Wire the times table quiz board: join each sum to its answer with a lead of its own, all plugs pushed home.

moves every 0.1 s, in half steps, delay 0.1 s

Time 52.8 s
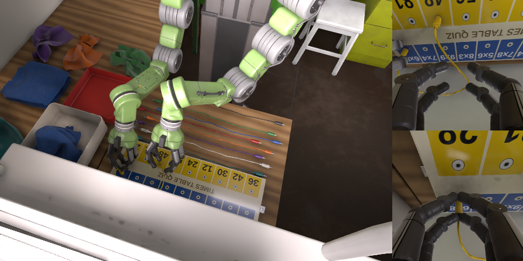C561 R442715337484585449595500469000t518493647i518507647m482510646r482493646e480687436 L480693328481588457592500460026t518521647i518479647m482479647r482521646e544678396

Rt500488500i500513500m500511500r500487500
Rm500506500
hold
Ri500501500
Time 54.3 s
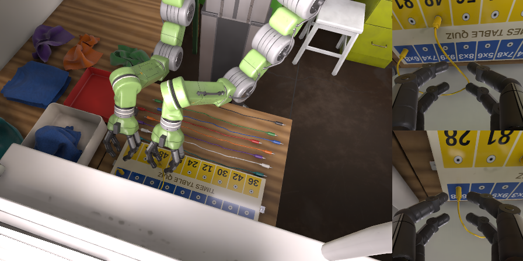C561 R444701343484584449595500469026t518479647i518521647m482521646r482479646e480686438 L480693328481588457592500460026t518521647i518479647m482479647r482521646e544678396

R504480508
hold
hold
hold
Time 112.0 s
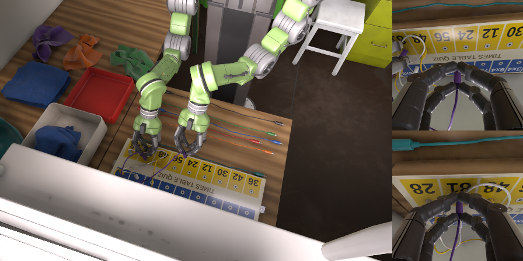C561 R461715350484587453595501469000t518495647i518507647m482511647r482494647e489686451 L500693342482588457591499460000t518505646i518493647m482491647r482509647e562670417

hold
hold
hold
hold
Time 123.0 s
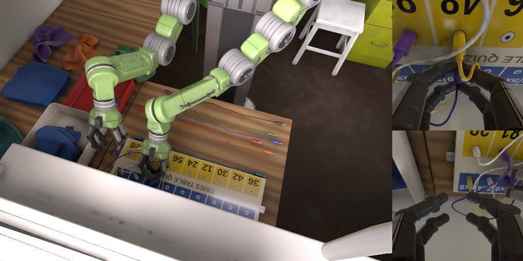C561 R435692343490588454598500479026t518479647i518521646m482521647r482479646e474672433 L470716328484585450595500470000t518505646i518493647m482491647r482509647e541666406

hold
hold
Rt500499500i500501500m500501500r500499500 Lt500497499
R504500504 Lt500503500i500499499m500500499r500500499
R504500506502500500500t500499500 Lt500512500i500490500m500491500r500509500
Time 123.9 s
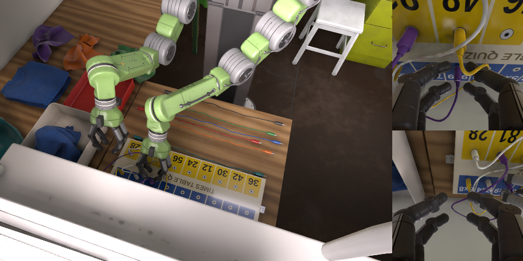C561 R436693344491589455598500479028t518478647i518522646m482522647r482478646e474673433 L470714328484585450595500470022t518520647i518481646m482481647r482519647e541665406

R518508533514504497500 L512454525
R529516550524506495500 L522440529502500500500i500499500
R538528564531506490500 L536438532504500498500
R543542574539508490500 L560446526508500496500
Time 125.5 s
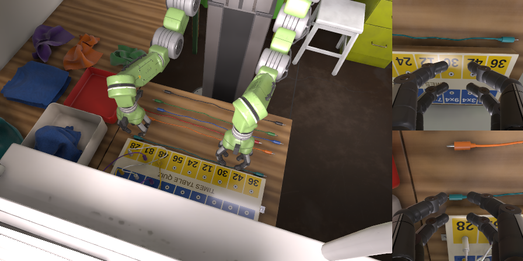C561 R451715373499600500595501469028t518478647i518522646m482522647r482478646e481673441 L540703335494599484595501469028t518522647i518478647m482478646r482522646e574668411

L604536498518500493500
L588536499514500495500
L568534498510500495500
R500500502 L544528499506500496500
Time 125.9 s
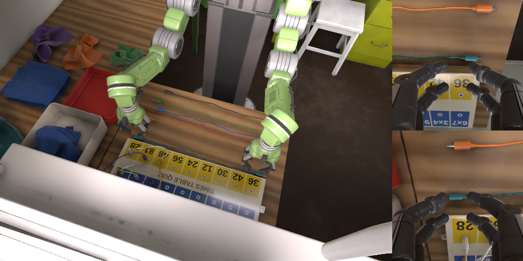C561 R451715373499600500595501469028t518478647i518522646m482522647r482478646e481673441 L561710335498600497595501469028t518522647i518478647m482478646r482522646e580668410

L524518501504500498500
L510510501502500498500
L504502502
hold
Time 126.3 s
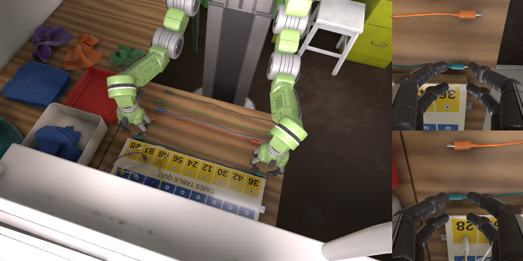C561 R451715373499600500595501469028t518478647i518522646m482522647r482478646e481673441 L568715335500600500595501469028t518522647i518478647m482478646r482522646e582668409

hold
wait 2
R498500502 L498500502
hold
L498498502
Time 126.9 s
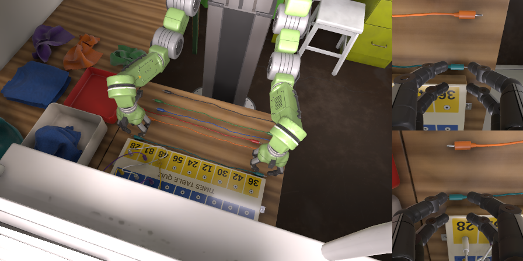C561 R450715373499600500595501469028t518478647i518522646m482522647r482478646e481673441 L568715335500600500595500469028t518522647i518478647m482478646r482522646e582669409

hold
hold
R500508502500500498500 L500510500
R498520500 L500520500
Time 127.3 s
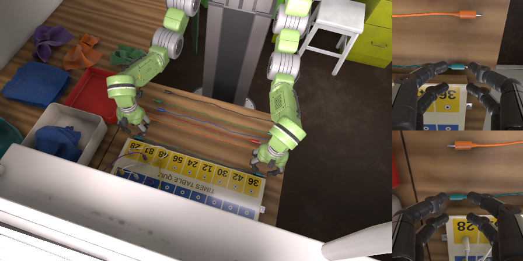C561 R450716373499600500595501469028t518478647i518522646m482522647r482478646e481673441 L568715335500600500595500469028t518522647i518478647m482478646r482522646e582669409

R496534500 L500536500
R496544500 L502546500
R498546502 L502548502
R500542504 L502542502
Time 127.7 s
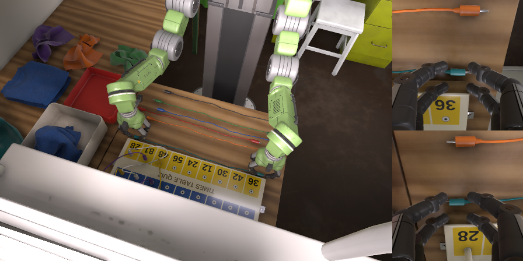C561 R450723373500600500595500469028t518478647i518522646m482522647r482478646e480676441 L568723334500600501595500469028t518522647i518478647m482478646r482522646e582672409

R503530512 L502530508
R505516520 L505518518
R510504527 L510506529
R512498535500500500500 L512498535
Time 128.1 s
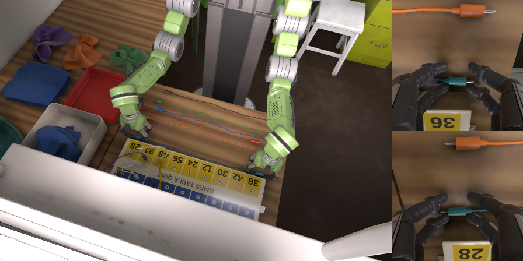C561 R450729375500600500595500469028t518478647i518522646m482522647r482478646e481679444 L568729336500600500595500469028t518522647i518478647m482478646r482522646e582675411

R510494533 L510494533
R508486526 L508488526
R505466512 L505470514
R502446502502498500500 L502452504
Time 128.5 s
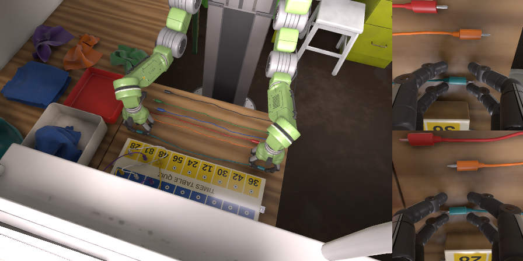C561 R452727381500600500595500469028t518478647i518522646m482522647r482478646e484680449 L570727343500600500595500469028t518522647i518478647m482478646r482522646e584676417

R498426496504492504500 L500440500504506496500
R496416496509482509500 L498438498505514488500
R492408498517464517500 L496448498511530477500
R490406499525450522500 L496460498516544467500
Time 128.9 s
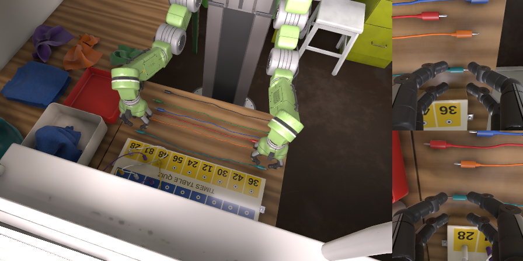C561 R451712380495600503597505478028t518478647i518522646m482522647r482478646e483673447 L570715342506600502593495463028t518522647i518478647m482478646r482522646e583670416

R490414499528444526500 L496470500518552461500
R490432499530442528500 L494472498518554459500
R490472501530440528500 L494474500519554459500
R492508498528442526500 L492474500519554459500
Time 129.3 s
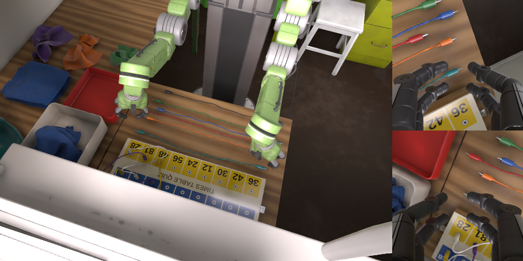C561 R448696380472595516595524521028t518478647i518522646m482522647r482478646e485658442 L570709342534594507569480430028t518522647i518478647m482478646r482522646e577660410

R492532500523452523500 L492480500518556459500
R494538500517464519500 L490484501518556459500
R498530500509478511500 L490496503518554459500
R500518500502490506500 L490506501518554459500
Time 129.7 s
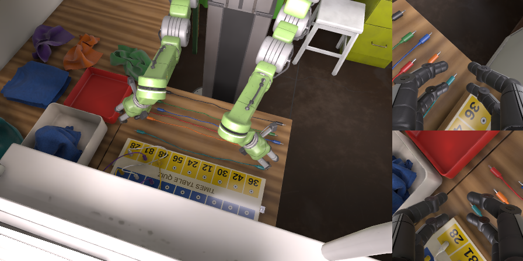C561 R446702380453586519579531553028t518478647i518522646m482522647r482478646e489660443 L569705341562579500529477407028t518522647i518478647m482478646r482522646e570653408

R500506502 L490516503519556459500e477526515
L490520503519556459500
R502498502500500500500 L490526503516552461500
L490532505514546465500
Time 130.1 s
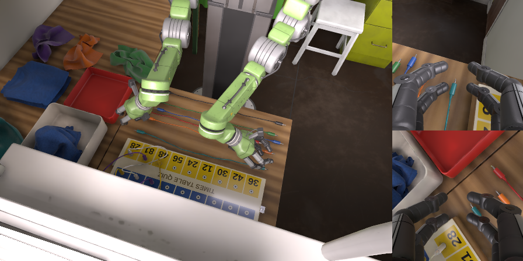C561 R446703379452586518577532555028t518478647i518522646m482522647r482478646e489663443 L567708341579559481486488402028t518522647i518478647m482478646r482522646e565657412

L492534504510536473500
L496530502507524484500
R500498502 L500518502
hold
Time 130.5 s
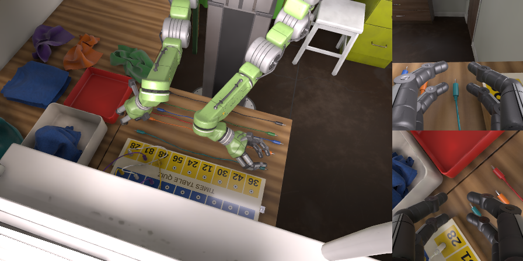C561 R446703380452586518577532555028t518478647i518522646m482522647r482478646e489663443 L566714341582547467463500407028t518522647i518478647m482478646r482522646e564661416

L500500502500500500500
hold
hold
L502508502500498500500t500497500i500503500m500502500r500497500
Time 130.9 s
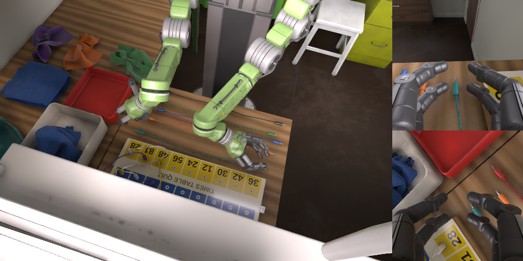C561 R446703380452586518577532555028t518478647i518522646m482522647r482478646e489663443 L565715341582547467463500407028t518522647i518478647m482478646r482522646e564662416

Re500478502 L502520502500496500500t500495500i500505500m500505500r500495500e496518492
L502534502500494500500t500495500e493524490
L502542504500494502500t500498500i500502500m500502500r500498500
L502542504500496502500t500494498i500509497m500508497r500491497
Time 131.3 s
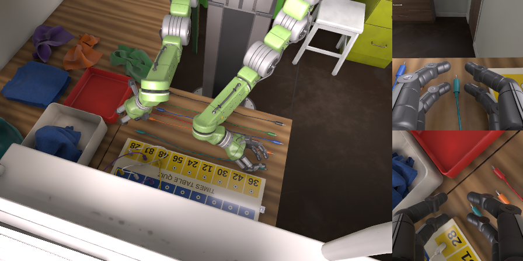C561 R446703380452586518577532555028t518478647i518522646m482522647r482478646e489660444 L566720341583547470466500406019t518517647i518482647m482482646r482518646e563665414

L500532502t500499500i500502500m500502500r500498500
L502522502t500495498i500508497m500508497r500493497
L502514502t500489496i500516494m500516494r500485494
Lt500501501i500498501m500498501r500502501
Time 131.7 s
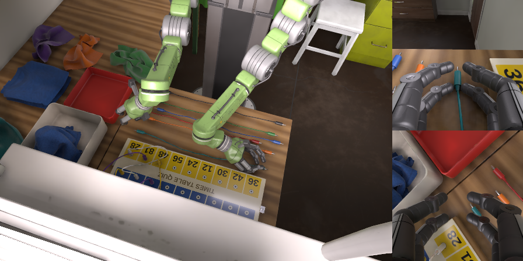C561 R446703380452586518577532555028t518478647i518522646m482522647r482478646e489660444 L566726341583547471467500406008t518513645i518489645m482489644r482511644e562668413

Lm500493503r500507503
Lm500492504r500508504
Lm500493503r500507503
Rt500501500 Lt500497501i500501501m500499502r500501502
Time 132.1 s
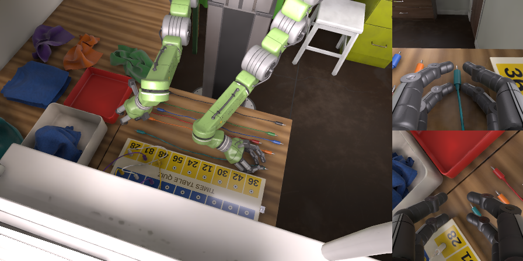C561 R446703380452586518577532555028t518478647i518522646m482522647r482478646e489660444 L566726341583547470467500406013t518515647i518486646m482487646r482514646e562668413

Ri500499500m500499500r500501500 L502502502t500495500i500504500m500504500r500496500
Lt500494500m500505500r500495500
Lt500494500i500505500m500506500r500494500
Lt500495499i500504500m500506499r500494499
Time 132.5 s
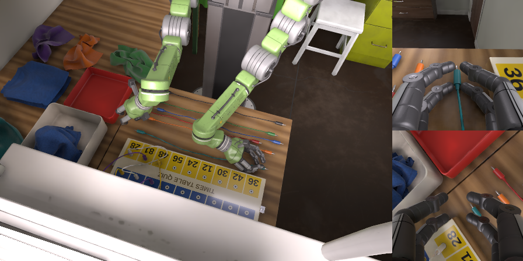C561 R446703380452586518577532555026t518479647i518521646m482521647r482478646e489660444 L566726341583547470467500406004t518509647i518489646m482487647r482512647e562668413

Lt500496499i500504500m500507499r500494499
Lt500497500i500505500m500505499r500498499
Lt500498499i500504498m500506497r500495498
Lt500497498i500504497m500507496r500494497
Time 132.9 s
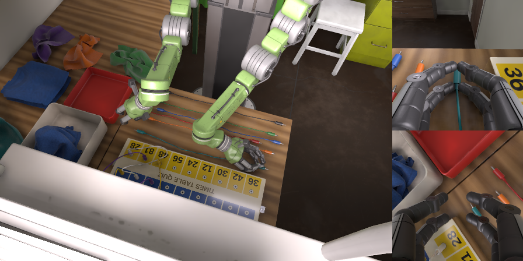C561 R446703380452586518577532555026t518479647i518521646m482521647r482479646e489660444 L566726341583547471467500406000t518506647i518492647m482489648r482509647e562668413

R502500500 L504498500t500497498m500507497
R504500500 L502490500
R506502502502498502500 L500478502498496502500i500504499r500495498
R508502502 L500468504494494506500
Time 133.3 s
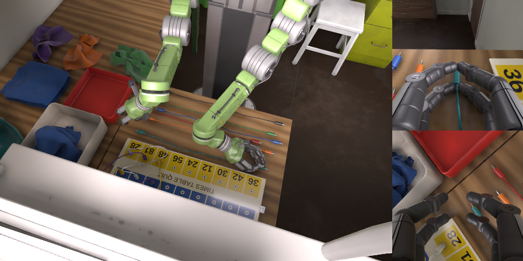C561 R446704379452586518577532555026t518479647i518521646m482521647r482479646e489660443 L566725341583548471467500406000t518505646i518492646m482490647r482508646e562668413

R508504502504496502500 L498464504491488515500
R510504501504496502500 L496466506488480525500
R510506501504496502500 L495472508484472535500
R510508501504496502500 L493478510481466541500
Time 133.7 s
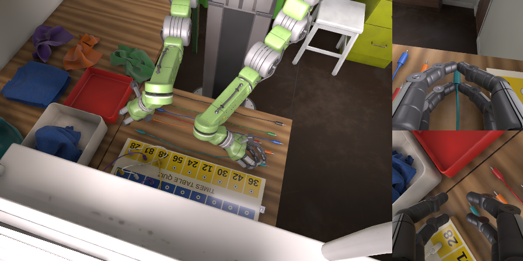C561 R448705379450584519575531558026t518479647i518521646m482521646r482479646e490661443 L565719342579556476478489403000t518505646i518492646m482490647r482508646e564665414

R510506499508492505500 L491480511479462545500
R512506499513488509500 L491482513477460548500
R512506497521480513500 L491484513477460548500
R514506495529472516500 L491484515477462548500
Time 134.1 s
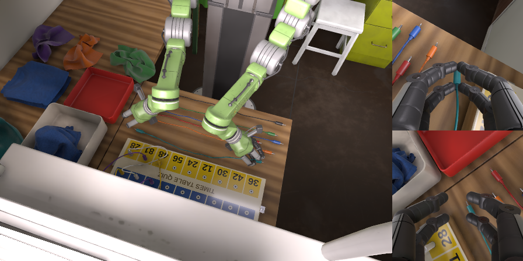C561 R450706379445580522570530565026t518479647i518521646m482521647r482479646e491661442 L562716344562577484511471405000t518505646i518492646m482490647r482508646e569664416

R516506493537466520500 L489486515477462548500
R516508493542462523500 L487486515479462547500
R516514495542462523500 L487488513479462547500
R516518495539462522500 L487488513479464545500
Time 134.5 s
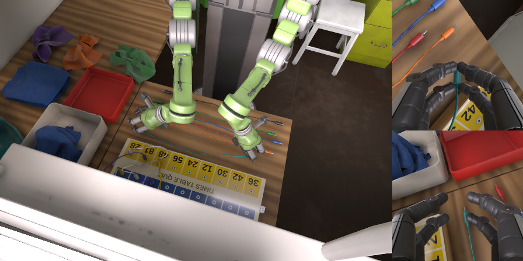C561 R452708378428564526547518586026t518479647i518521646m482521647r482479646e495660439 L559713347537591483546466418000t518505646i518492646m482490647r482508646e575668421

R516524495533468518500 L489490511482470537500
R512526497525476514500 L493492508488478527500
R508524500517484509500 L494496506493486516500
R504522500508492505500 L496498504496492508500
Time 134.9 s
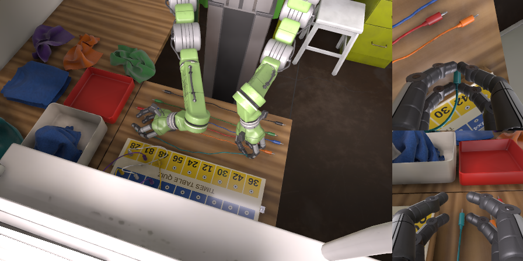C561 R455712376416549523527502596026t518479647i518521646m482521647r482479646e498662437 L556712349518596478569471433000t518505646i518492646m482490647r482508646e580673427

L498498502498498504500
R500504502500498500500
hold
R500498504500500500500
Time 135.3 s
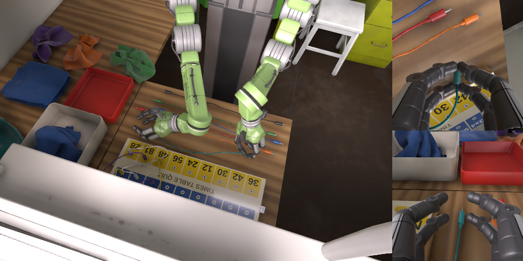C561 R455714376414547521524500597026t518479647i518521646m482521647r482479646e499663436 L556712349516596477571473435000t518505646i518492646m482490647r482508646e581674428

hold
L500500502
hold
hold
R500502502t500501500
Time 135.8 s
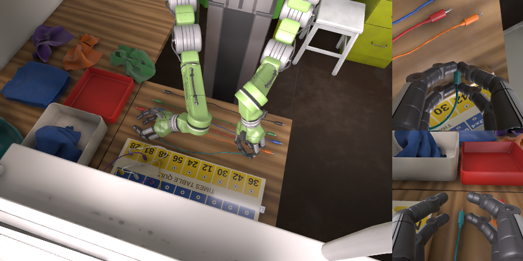C561 R455714376414547522524500597026t518479647i518521646m482521647r482479646e499663436 L556712349516596477571473435000t518505646i518492646m482490647r482508646e581674428

R498510504500506500500t500505500i500495500m500495500r500504500
R496522504500512500500t500505500
R494534506500518500500r500504500
R494542506498518500500t500503499i500496499m500496499r500504499
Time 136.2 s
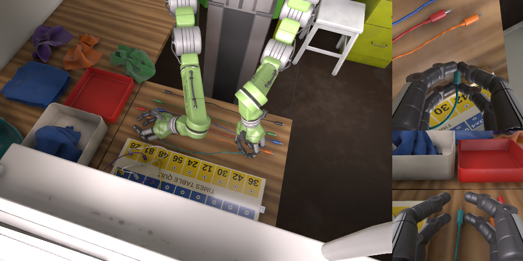C561 R454718377416547527530500595018t518484647i518517646m482517647r482482646e499664434 L556712349516596477571473435000t518505646i518492646m482490647r482508646e581674428

R496540506498514500500t500509497i500488496m500488496r500512496
R498534504t500501500i500498500m500498500r500502500
R498530506t500497501i500503501m500503501r500496502
R498516500i500506502
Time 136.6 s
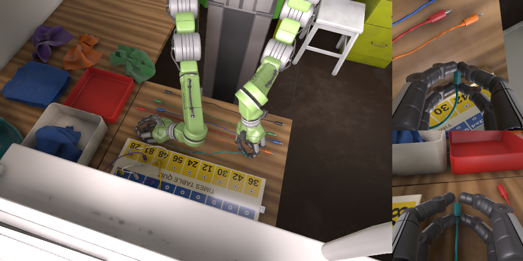C561 R454726378418547533538501593007t518488645i518511645m482511645r482489645e499666428 L556712349516596477571473435000t518505646i518492646m482490647r482508646e581674428

hold
Rr500496501
Rr500495501
Rm500503501r500494501
Rt500503500i500498500m500500501r500500501
Rt500505500i500496500m500497501r500503501
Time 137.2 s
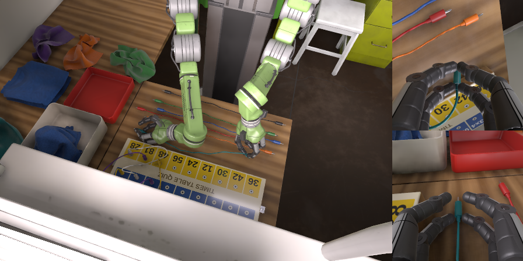C561 R454726378418547533537501593015t518484647i518515646m482514646r482488646e499666428 L556712349516596477571473435000t518505646i518492646m482490647r482508646e581674428

Rt500505500i500496500
Rt500505500i500496500m500495500r500505500
Rt500505500i500496500m500494500r500506500
Rt500505500i500496500m500493499r500506499
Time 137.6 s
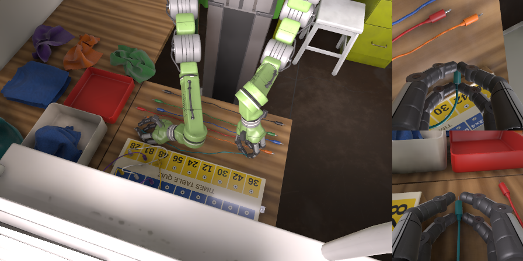C561 R454726377418547533538500593004t518491647i518511646m482514647r482491647e499666427 L556712349516596477571473435000t518505646i518492646m482490647r482508646e581674428

Rt500504500i500495500m500493499r500501500
Rt500503500i500495500m500498499
R498502502t500502499i500497499m500494498r500505498
R500492502t500503498i500496498m500491497r500508497 L496498502
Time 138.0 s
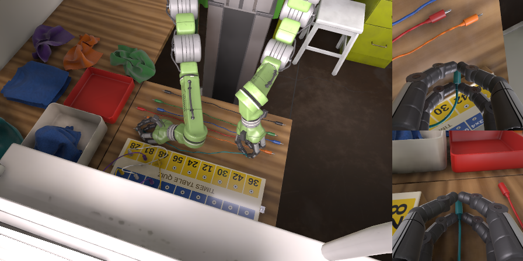C561 R454726378418547533538500593000t518494647i518508647m482513648r482492647e499666427 L556712349516596477571473435000t518505646i518492646m482490647r482508646e581674428

R502478502496502498500t500504498i500495497m500490497r500508497 L494498504
R504462502488510495500 L492498504
R506454504479516491500m500492497 L494498506
R506460504479516491500
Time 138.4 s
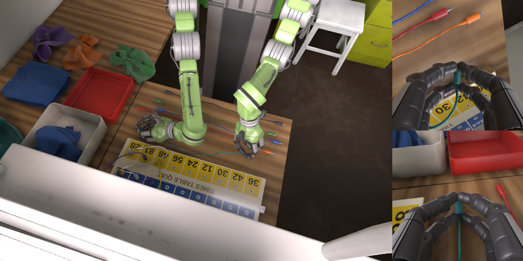C561 R455721377421551534542504591000t518495646i518507646m482511648r482493647e498665429 L555712349516596477570473435000t518505646i518492646m482490647r482508646e581674428

R504472504484512493500
R502484502492508496500
hold
R500498500500500500500
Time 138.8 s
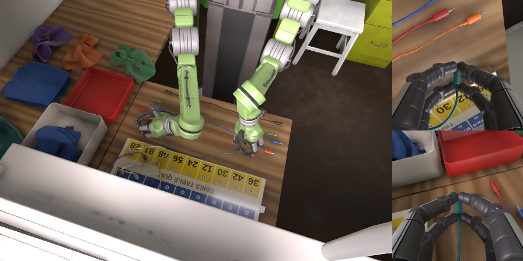C561 R456716378426558534549511587000t518495646i518507646m482511648r482493647e497662431 L554712349516596477570473435000t518505646i518492646m482490647r482508646e581674428

R500500502
hold
hold
hold
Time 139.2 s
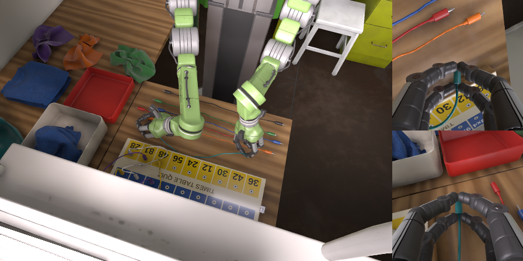C561 R456716378426558534548511587000t518495646i518507646m482511648r482493647e497662431 L554712349516596477571473435000t518505646i518492646m482490647r482508646e581674428

hold
R502494502494504496500 L500496500498498502500
R504486502488510493500 L500490500496496504500
R510474501475518488500 L502482502495494508500
R514466499467524482500 L504476502495492512500
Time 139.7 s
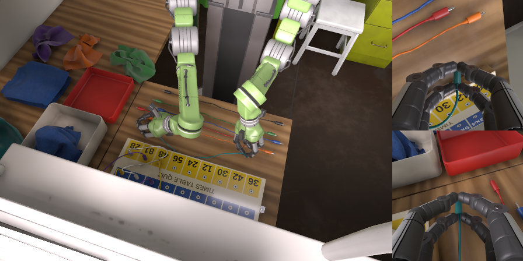C561 R456716378428561534551513585000t518495646i518507646m482511648r482493647e497662432 L554711349515596476572473436000t518505646i518492646m482490647r482508646e581674429

R518460501456530477500 L504468500491488515500
R520454501452536475500 L504464500489486517500
R522452501448538473500 L504464500489486519500
R524452499448538473500 L504464498489486519500
